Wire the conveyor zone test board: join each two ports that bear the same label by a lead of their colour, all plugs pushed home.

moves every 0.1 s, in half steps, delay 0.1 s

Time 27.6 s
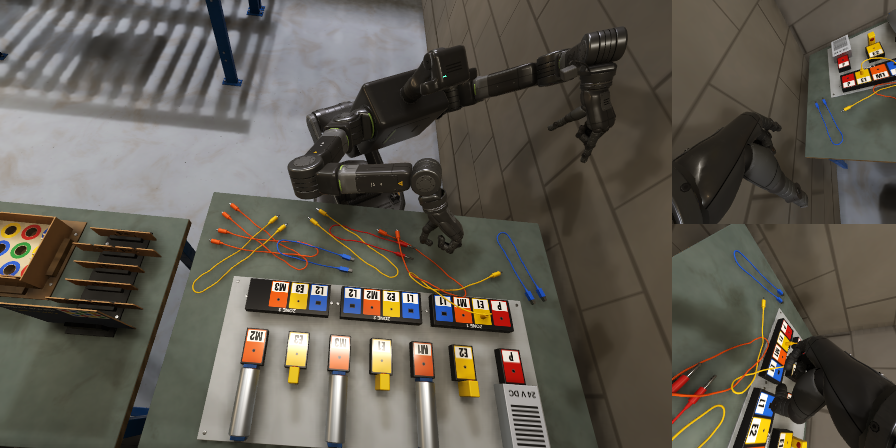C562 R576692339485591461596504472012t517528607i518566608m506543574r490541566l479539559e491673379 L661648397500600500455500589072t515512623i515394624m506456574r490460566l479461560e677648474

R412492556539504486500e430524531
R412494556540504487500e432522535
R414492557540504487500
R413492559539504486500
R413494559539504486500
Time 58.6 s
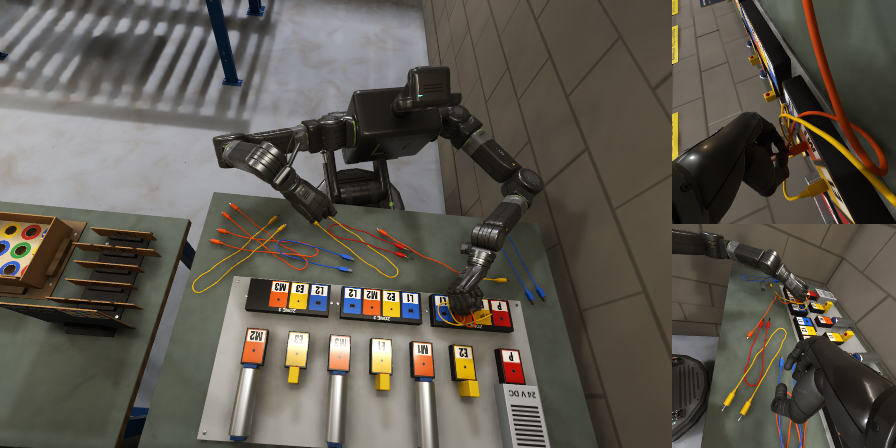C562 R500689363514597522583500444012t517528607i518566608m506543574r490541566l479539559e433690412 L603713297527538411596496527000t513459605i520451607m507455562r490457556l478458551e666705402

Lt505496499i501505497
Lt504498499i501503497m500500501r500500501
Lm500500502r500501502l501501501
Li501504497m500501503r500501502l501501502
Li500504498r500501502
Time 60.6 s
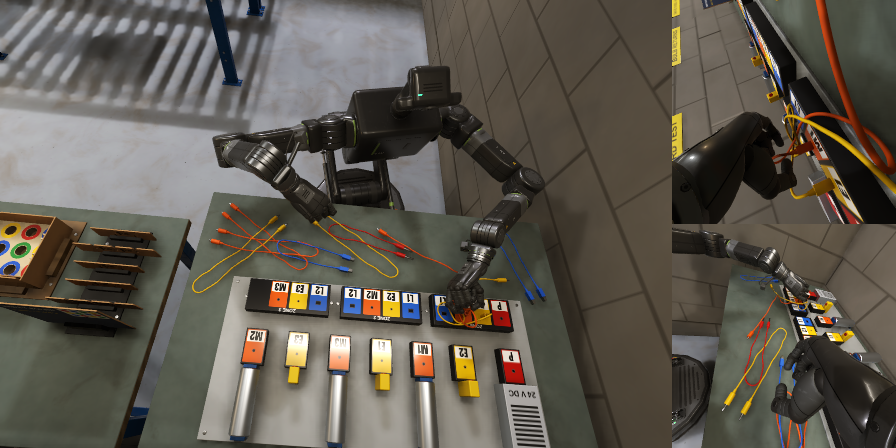C562 R499690363514597522583500444012t517528607i518566608m506543574r490541566l479539559e433690412 L603709300527537411596496527011t518472607i517434607m506457570r490459563l478461556e666704403

L497426559515490505500r500500502
L510436547525486509500l501500502
L518448539532484513500r500501501
L526452538534482513500r500501501
L530456541534480513500l500500501
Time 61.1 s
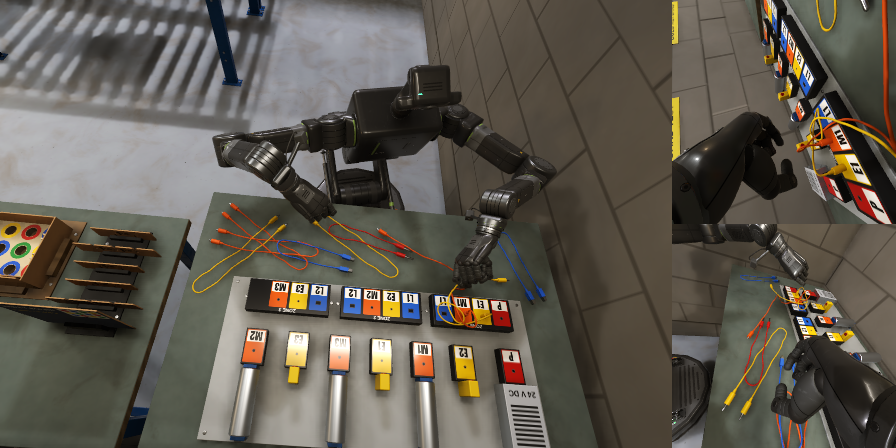C562 R499690363514597522583500444012t517528607i518566608m506543574r490541566l479539559e433690412 L604694313532554422593497536012t517472606i518434607m507456574r490459566l479461559e668692405

L531458544533480515500
L531460544533482517500
L531460544531482519500
L533460544531480519500
L531462544531480519500
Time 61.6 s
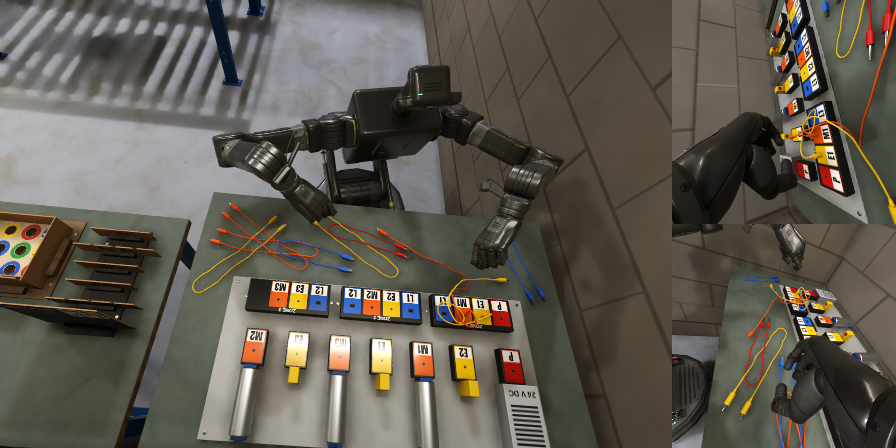C562 R499689363514597522583500444012t517528607i518566608m506543574r490541566l479539559e433690412 L612685325533578447586498550012t517472606i518434607m507456574r490460566l479461560e668683406

L531462544531482519500
L533462546530482521500
L533462546528482522500e507476516
L533464544526482524500
L533464544526482524500
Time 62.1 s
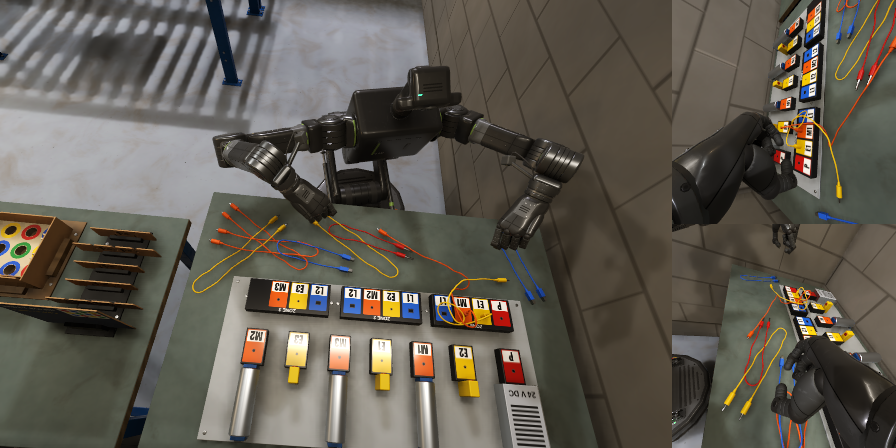C562 R499690363514597522583500444012t517528607i518566608m506543574r490541566l479539559e433690412 L619676337523594475577498563012t517472606i518434607m507456574r490460566l479461560e668676409

L533462546527482524500
L533462546527482526500
L533464546525482526500
L533464546523482527500
L533464544523482527500
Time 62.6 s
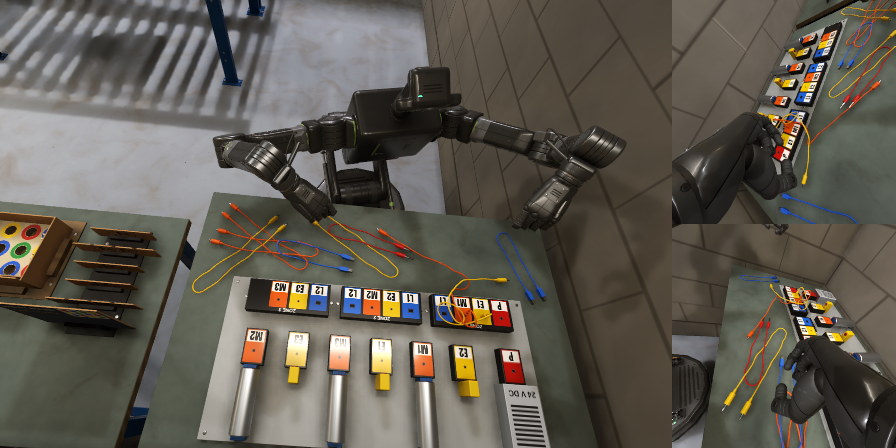C562 R499689363514597522583500444012t517528607i518566608m506543574r490541566l479539559e433691412 L627668349502600499567499575012t517472606i518434607m507456574r490460566l479461560e671672413

L533464544521482527500
L530468541519484527500
L523474534514488521500
L516484522510492512500
hold
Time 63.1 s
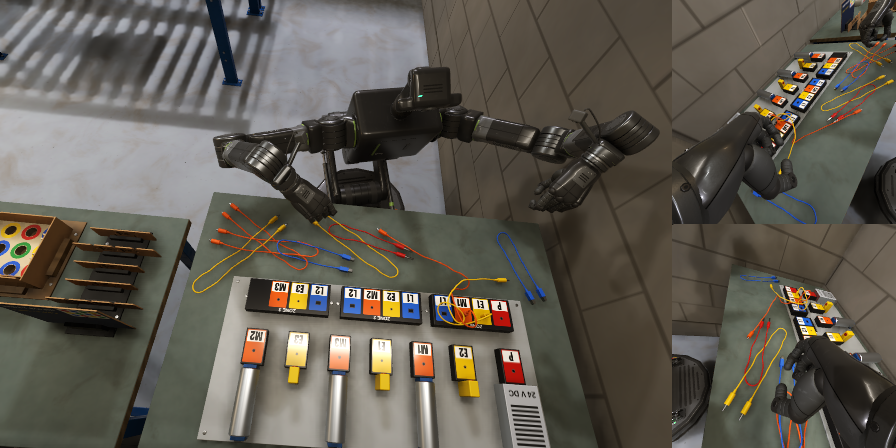C562 R500689363514597522583500444012t517528607i518566608m506543574r490541566l479539559e433691412 L633660359480597514556500583012t517472606i518434607m507456574r490460566l479461560e675672418

L501496504
L500498502500500500500
hold
B500500501
B498496510
B496490527
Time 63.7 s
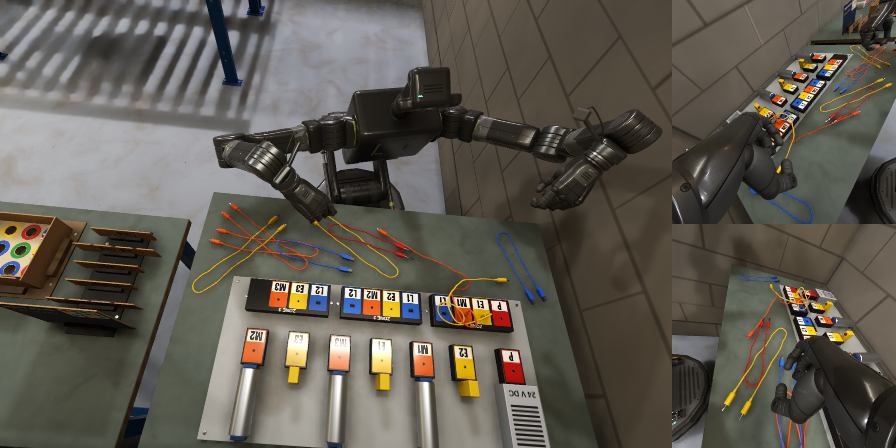C562 R500689363514597522583500444012t517528607i518566608m506543574r490541566l479539559e433691412 L633659360478597515555499584012t517472606i518434607m507456574r490460566l479461560e675672419

B494483545
B492478557
B491476561
B492477557
B494482546
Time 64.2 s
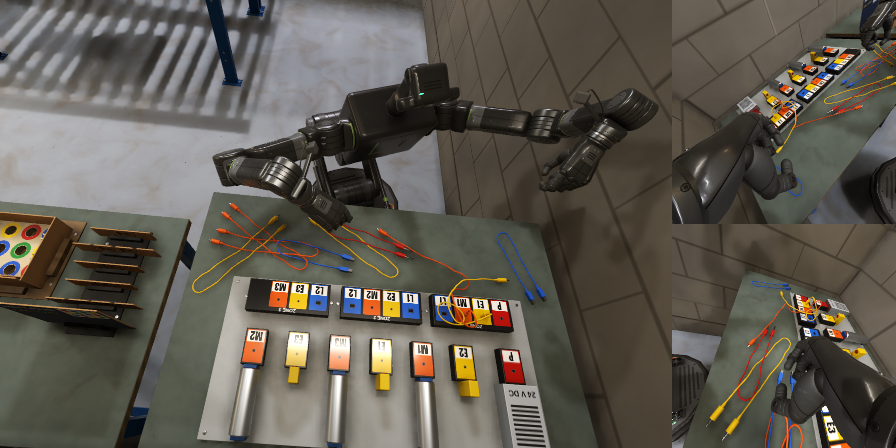C562 R510689357511597524591500459012t517528607i518566608m506543574r490541566l479539559e437691394 L643659375476597511541499591012t517472606i518434607m507456574r490460566l479461560e675672440

B496489529
hold
hold
hold
hold
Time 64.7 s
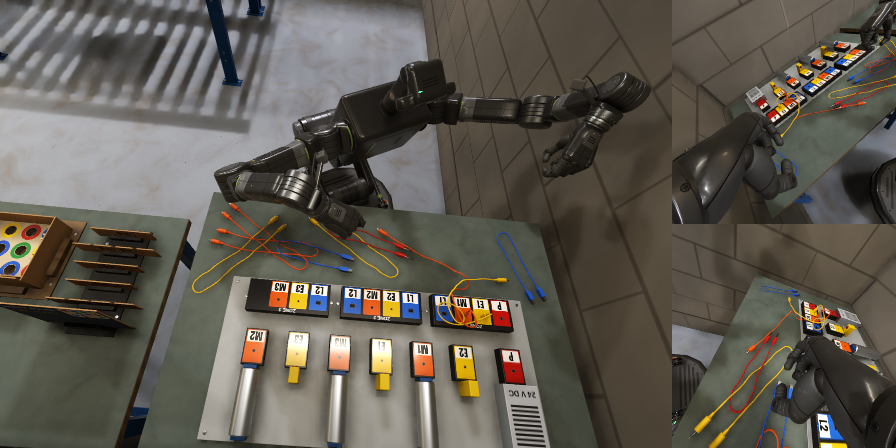C562 R517689354508597525595500467012t517528607i518566608m506543574r490541566l479539559e440691384 L647660384475597509532499595012t517472606i518434607m507456574r490460566l479461560e673672452

hold
hold
hold
hold
R543506495503510499500
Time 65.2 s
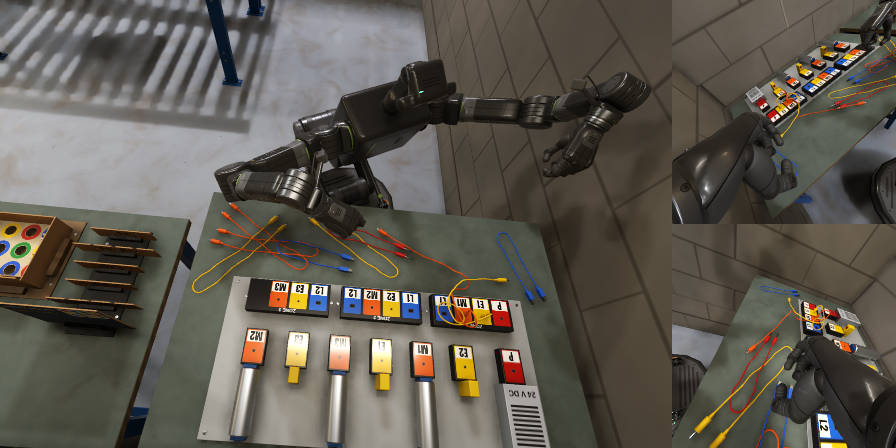C562 R517689354508597525595500467012t517528607i518566608m506543574r490541566l479539559e440691384 L647659384476597509532499595012t517472606i518434607m507456574r490460566l479461560e673672452

R586514485504520497500
R608520481505526498500
R608518481505530498500
R608518481504532497500
R606518482505532496500e550476463
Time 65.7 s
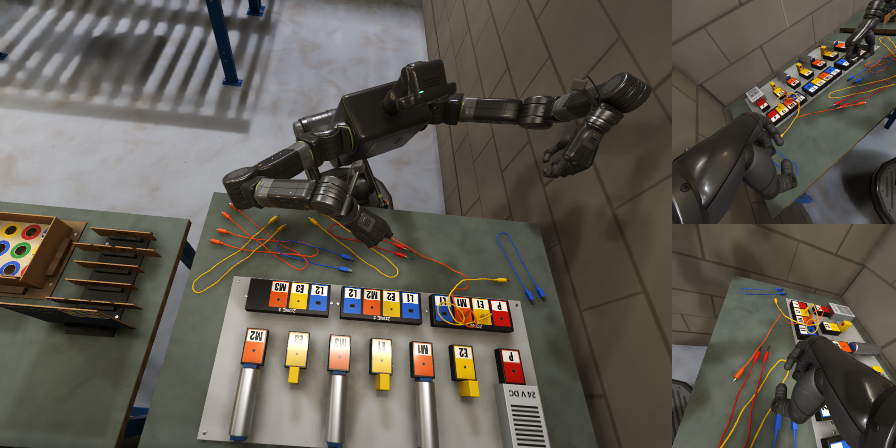C562 R539694349514595527586501450012t517528607i518566608m506543574r490541566l479539559e448687377 L647660384476597509532499595012t517472606i518434607m507456574r490460566l479461560e673672452

R606518482505530496500e555474463
R606518482503530495500e561472464
R608520481504532493500
R607520480504532493500
R608518481503532495500
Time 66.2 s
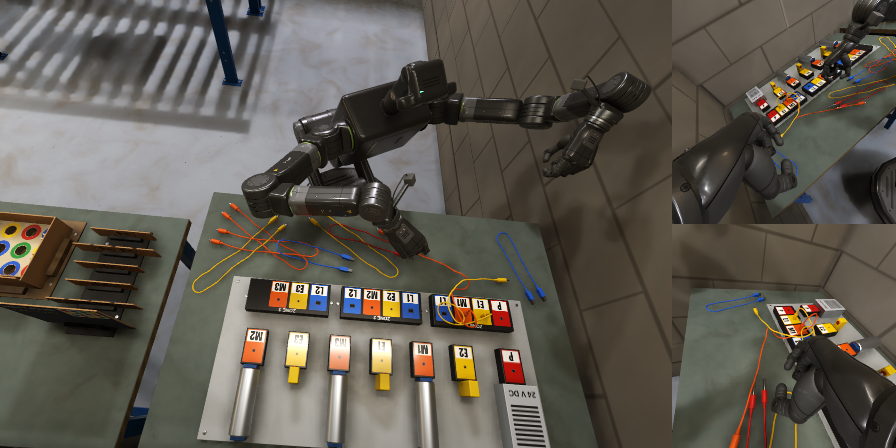C562 R567699344525593525570501428012t517528607i518566608m506543574r490541566l479539559e462681367 L647660384476597509532499595012t517472606i518434607m507456574r490460566l479461560e673672452

R606518482503532495500
R606518482504532493500e593472476
R607518480502532492500
R607518480501532494500
R607518480501532494500
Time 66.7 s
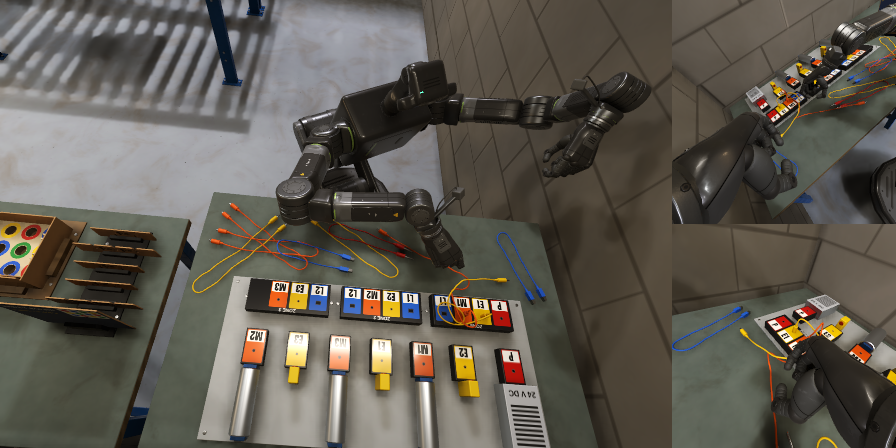C562 R595704338536591520548500412012t517528607i518566608m506543574r490541566l479539559e485675360 L647660384475597509532499595012t517472606i518434607m507456574r490460566l479461560e673672452

R605518479502532492500
R607518480502532492500
R604518481501532494500e617498508
R604522481499532493500e620502516
R599532481499534493500e619510522
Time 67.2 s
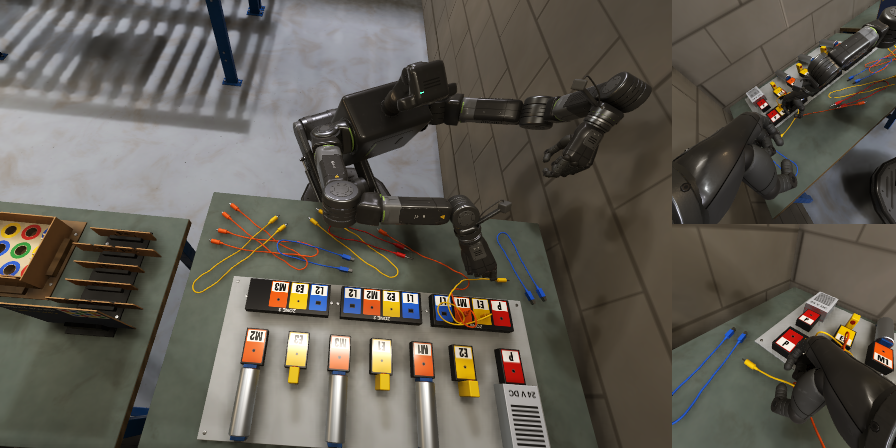C562 R623710333545589511522501403012t517528607i518566608m506543574r490541566l479539559e513673358 L647660384475597509532499595012t517472606i518434607m507456574r490460566l479461560e673672452

R590542483499532493500
R563554487499524493500
R536552491498516495500
R511538496
R500522500
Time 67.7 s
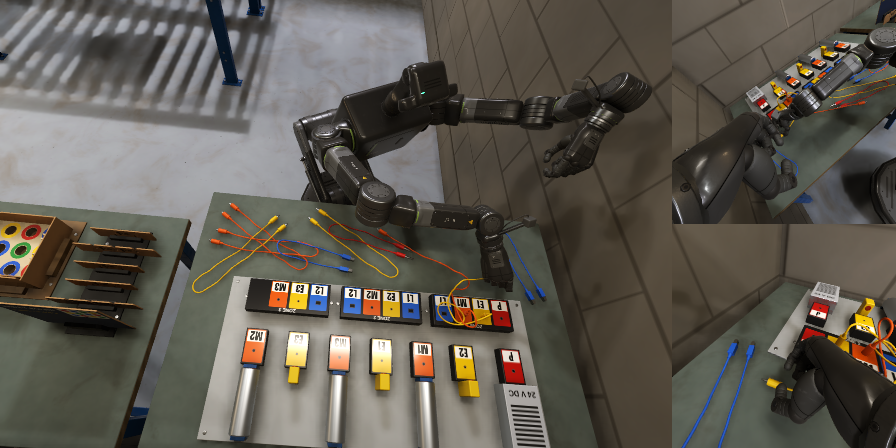C562 R640722329550586501502500400012t517528607i518566608m506543574r490541566l479539559e535678363 L647660384475597509532500595012t517472606i518434607m507456574r490460566l479461560e673672452

R497508501
R497502501
hold
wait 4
R496496500
R494496499
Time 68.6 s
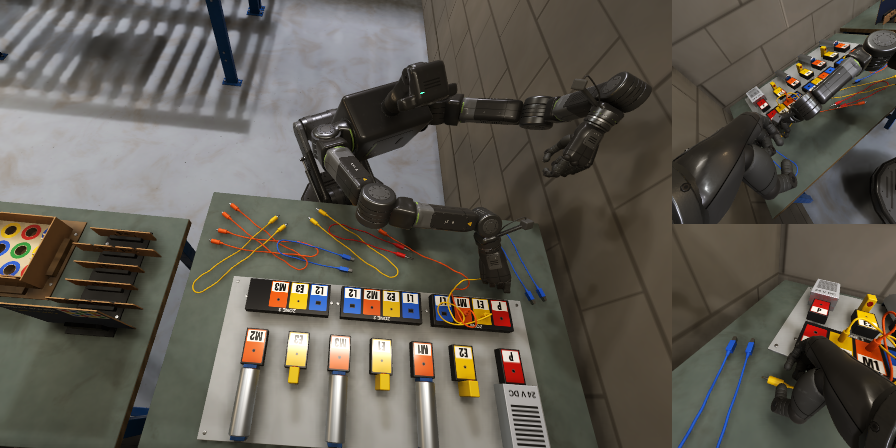C562 R640724329551586501502500400012t517528607i518566608m506543574r490541566l479539559e536680363 L647660384475597509532500595012t517472606i518434607m507456574r490460566l479461560e673672452

hold
hold
hold
R502508501
R505520503
R505532503e513516502
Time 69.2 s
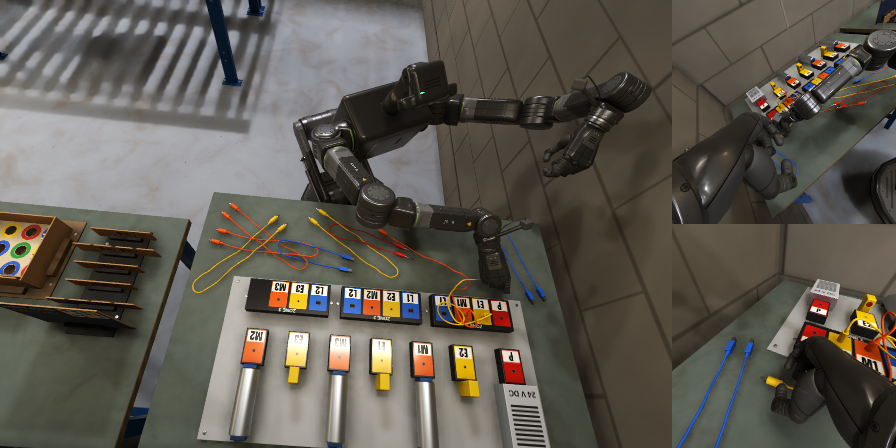C562 R640724329551586501502500400012t517528607i518566608m506543574r490541566l479539559e536681362 L647659384475597509532500595012t517472606i518434607m507456574r490460566l479461560e673672452

R504530502e513514502
R500524500e509514500
R497514501e505514498
R497504501e503508499
Re502504501
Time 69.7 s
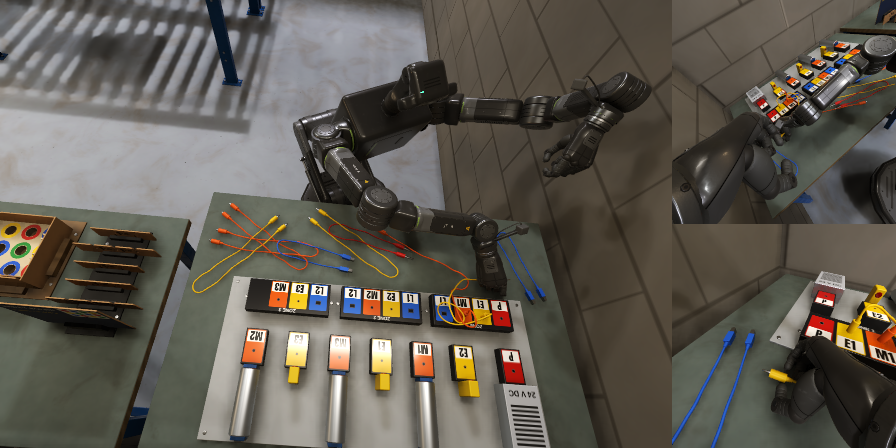C562 R642731329551586501502500400012t517528607i518566608m506543574r490541566l479539559e537684362 L647660384475597509532500595012t517472606i518434607m507456574r490460566l479461560e673672452

hold
hold
hold
hold
Rt500503500i500497500
Rt500505500i500495500
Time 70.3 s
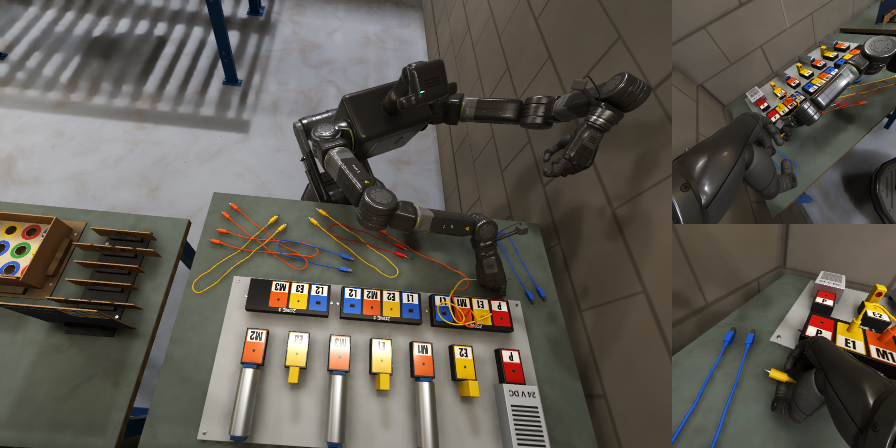C562 R642731329551586501502500400012t517528606i518566608m506543574r490541566l479539559e537684362 L647660384475597509532500595012t517472606i518434607m507456574r490460566l479461560e673672452

Ri500495500
Ri501495500
Rt500502500i501495500
Rt500502500i501495500
Rt500502498i500496498
